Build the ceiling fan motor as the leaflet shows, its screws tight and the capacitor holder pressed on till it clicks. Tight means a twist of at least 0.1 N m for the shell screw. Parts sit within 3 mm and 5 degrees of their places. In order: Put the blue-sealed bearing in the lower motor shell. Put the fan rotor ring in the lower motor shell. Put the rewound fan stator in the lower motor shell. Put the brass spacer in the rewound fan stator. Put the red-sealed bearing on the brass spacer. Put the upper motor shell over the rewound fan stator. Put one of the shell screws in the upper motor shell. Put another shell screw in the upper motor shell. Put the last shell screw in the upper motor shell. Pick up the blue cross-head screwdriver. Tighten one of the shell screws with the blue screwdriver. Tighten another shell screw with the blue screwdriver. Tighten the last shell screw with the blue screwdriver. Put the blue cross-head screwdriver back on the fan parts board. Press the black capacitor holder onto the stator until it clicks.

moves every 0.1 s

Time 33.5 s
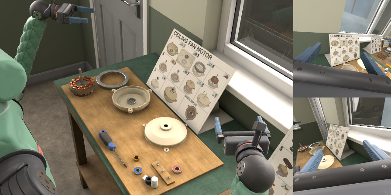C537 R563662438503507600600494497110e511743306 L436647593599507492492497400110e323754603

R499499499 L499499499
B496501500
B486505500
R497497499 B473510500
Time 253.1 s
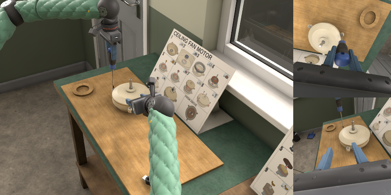C537 R485697510456541580588500548052e500702343 L460682564500600500441500581032e344650609

L498498500500446500500e501494498
L498498500500445500500
L497498500501446500500e502492497
L497498499501446500500
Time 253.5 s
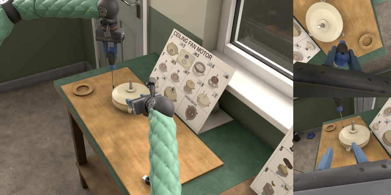C537 R485697510456541580588500548052e500702343 L459682565500600500403500522032e342646608

L497498499500446500500e502492497
L498499499500446500500
L498498499500445500500e502490496
L498498498500446500500
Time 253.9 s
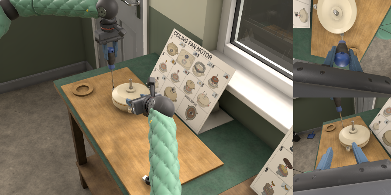C537 R485697510456541580588500548052e500702343 L459682564500600500416500446032e340642607

L498498498500444500500
L498499498501446500500e504491496
L499498498501445500500
L499498498500446500500e504488494
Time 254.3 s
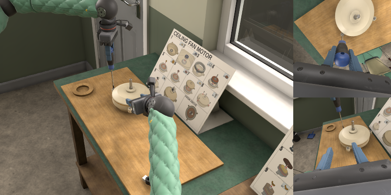C537 R485697510456541580588500548052e500702343 L458682564500600500492500400032e339637606

L499499498500445500500
L500498498501446500500
L500498498501445500500e506488494
L500498498500446500500
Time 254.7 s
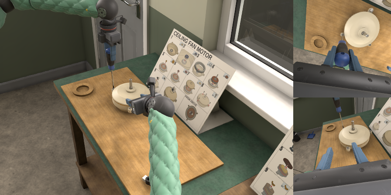C537 R485697510456541580588500548052e500702343 L459682563500600500559500419032e338631603

L500498498500446500500e506487493
L501499499501446500500
L501499499501450500500
L500500500500467500500
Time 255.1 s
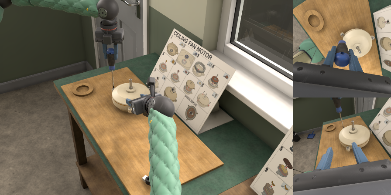C537 R485697510456541580588500548052e500702343 L459682563500600500600500495032e338625601

L499502500500492500500e506500498
L498501500500521500500
L498501500500543500500
L497501501500554500500e507518507
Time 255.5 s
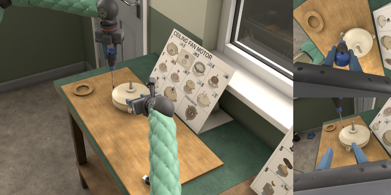C537 R485697510456541580588500548052e500702343 L459683563499600500597501474032e338627602

L497501501500555500500
L497501501500556500500e507517506
L498501501500557500500
L498501501500557500500e508516505
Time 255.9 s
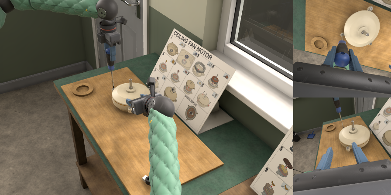C537 R485697510456541580588500548052e500702343 L458683563500600500547500412032e339633604

L499501501500555500500
L499501501500556500500e507515504
L499501502500555500500
L499501502500557500500e507516504
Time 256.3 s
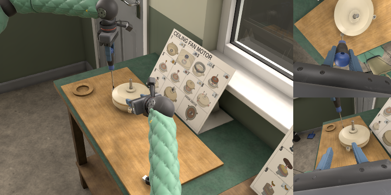C537 R485697510456541580588500548052e500702343 L458683564500600500468500405032e340639606

L500501501500556500500
L500501501500555500500e509515503
L500501501500557500500
L500501501500556500500e508513502
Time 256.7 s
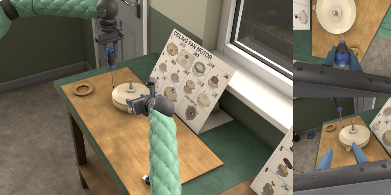C537 R485697510456541580588500548052e500702343 L459683564500600500409500458032e341644608

L501501500500557500500
L501501499500557500500e510512501
L501501499500556500500
L501501499500556500500e510512501
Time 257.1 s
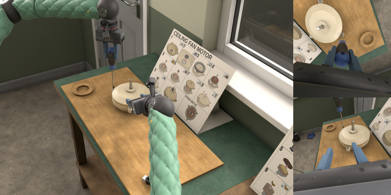C537 R485697510456541580588500548052e500702343 L459683564500600500408500538032e342648608

L500501499500556500500
L500501498500557500500e509512501
L500501498500555500500
L500501498501556500500e510511500
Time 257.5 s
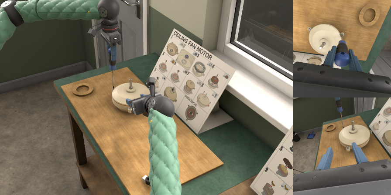C537 R485697510456541580588500548052e500702343 L460683564500600500465500594032e344651609

L499501498500552500500
L499501499500533500500
L499501499500514500500
hold
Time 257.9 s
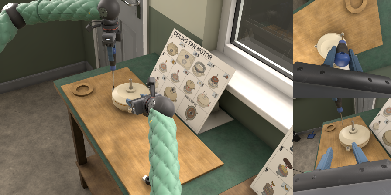C537 R485697510456541580588500548052e500702343 L460683564500600500514500599032e345654609

hold
L499499500500499500500
L499497500500493500500
L499496500501475500500e503495498
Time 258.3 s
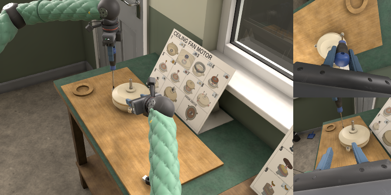C537 R485697510456541580588500548052e500702343 L460683564500600499510501600032e345654609

L498497500501457500500e501493498
L498497501501448500500
L498498501500446500500e501494498
L498498501500446500500
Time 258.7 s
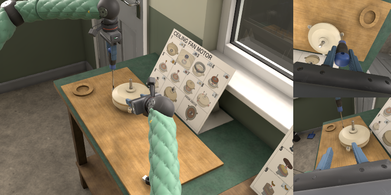C537 R485697510456541580588500548052e500702343 L460682564500600500450500587032e344650609

L498498501500446500500e501493498
L498498500500446500500
L497498499500446500500e501494498
L497499499500445499500
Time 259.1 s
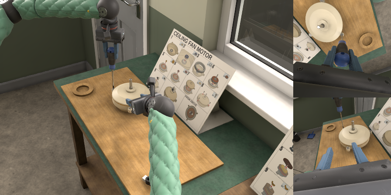C537 R485697510456541580588500548052e500702343 L459683565500600500401500513032e342646608

L497498499500446500500e502492497
L498498499500446500500
L498498499500445500500e503490496
L498499498500445500500
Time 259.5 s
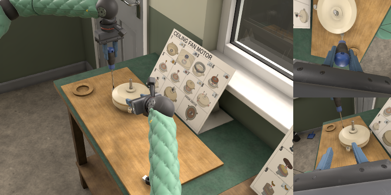C537 R485697510456541580588500548052e500702343 L459683564500600500421500438032e340642607

L498498498500445500500e503489495
L498498498501446500500
L499498498501446500500
L499499497500446500500e505491495
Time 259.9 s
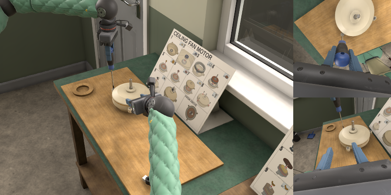C537 R485697510456541580588500548052e500702343 L458683564500600500491500400032e339637606

L499498498500446500500
L499498498500445500500e505488494
L500498498500445500500
L500498498501446500500
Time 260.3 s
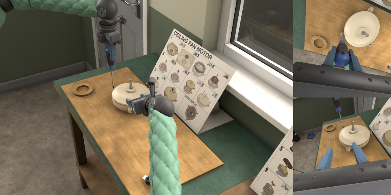C537 R485697510456541580588500548052e500702343 L458683563500600500566500425032e338631603

L501498498501446500500e507488493
L501498499500445500500
L501499499500448500500e506487492
L500501499500468500500
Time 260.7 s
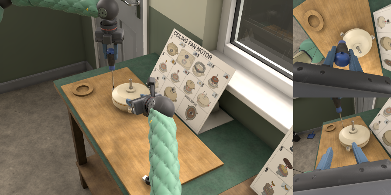C537 R485697510456541580588500548052e500702343 L459683563500600500600500495032e338625601

L499502500500493500500
L498501500500521500500
L498501500500543500500
L497501500500553500500e507517506
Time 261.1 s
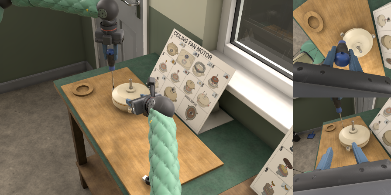C537 R485697510456541580588500548052e500702343 L459683563500600500596500473032e338627602

L497501501500555500500
L497501501500555500500
L498501501500557500500e508517506
L498501502500557500500
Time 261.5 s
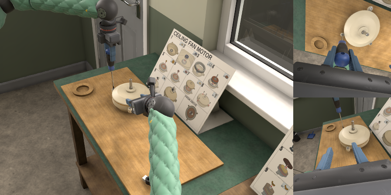C537 R485697510456541580588500548052e500702343 L458683563500600500556500417032e339633604

L498501502500556500500e507516505
L499501502500556500500
L499501501500556500500e508514503
L500501502500556500500
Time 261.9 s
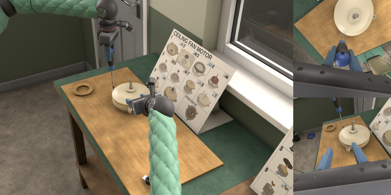C537 R485697510456541580588500548052e500702343 L458683564500600500467500405032e339638606

L500501501500556500500
L500501501500556500500e509514503
L500501501500556500500
L500501501500556500500
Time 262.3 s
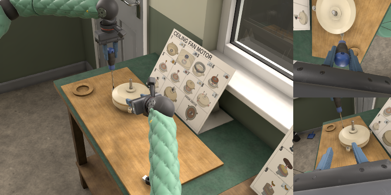C537 R485697510456541580588500548052e500702343 L459683564500600500409500459032e341643608

L501501500500556500500e509514502
L501501500500556500500
L501501499500557500500e509512501
L501501499500557500500
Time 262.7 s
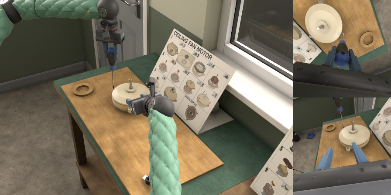C537 R485697510456541580588500548052e500702343 L459683564500600500404500528032e342648608

L500501498500556500500e509512501
L500501498500555500500
L500501498500556500500e509513501
L500501498500557500500
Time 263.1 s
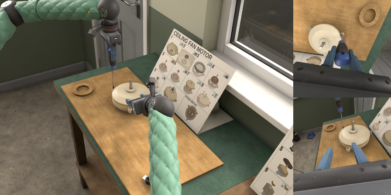C537 R485697510456541580588500548052e500702343 L460683564500600500464500593032e344651609

L499501498500553500500e507512501
L499501499500532500500
L499501500500513500500
L499501500
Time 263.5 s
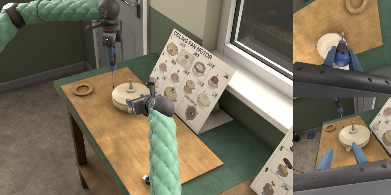C537 R485697510456541580588500548052e500702343 L460683563500600500513500599032e345654609

hold
hold
L499499500500499500500
L499497500500493500500
L498496500500475500500
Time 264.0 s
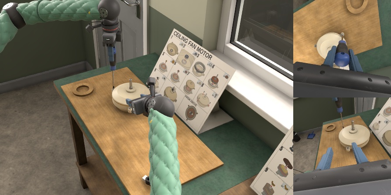C537 R485697510456541580588500548052e500702343 L460683564500600499509501600032e345654609

L498497500501457499500e502494498
L498498501501447499500
L498498501500446500500e503492497
L498498501499446500500
